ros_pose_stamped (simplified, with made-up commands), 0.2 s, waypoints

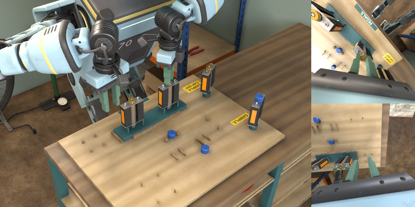R 438 -301 1058, 0 0 -100, 14 -99 0, 28. L 378 -44 997, 0 0 -100, -54 84 0, 19. Base. Camera 1187 -723 1762, -61 47 -64, 61 79 0
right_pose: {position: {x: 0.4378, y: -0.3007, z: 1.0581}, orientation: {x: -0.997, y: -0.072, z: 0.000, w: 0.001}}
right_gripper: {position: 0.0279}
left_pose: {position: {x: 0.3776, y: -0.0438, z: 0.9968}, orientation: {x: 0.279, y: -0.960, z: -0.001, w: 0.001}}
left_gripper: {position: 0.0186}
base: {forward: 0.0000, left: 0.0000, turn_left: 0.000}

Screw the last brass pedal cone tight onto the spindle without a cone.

right_pose: {position: {x: 0.4380, y: -0.3009, z: 1.0581}, orientation: {x: -0.997, y: -0.072, z: 0.000, w: 0.001}}
left_pose: {position: {x: 0.3786, y: -0.0445, z: 0.9969}, orientation: {x: 0.029, y: -1.000, z: 0.000, w: 0.002}}
left_gripper: {position: 0.0000}
base: {forward: 0.0001, left: -0.0001, turn_left: 0.000}
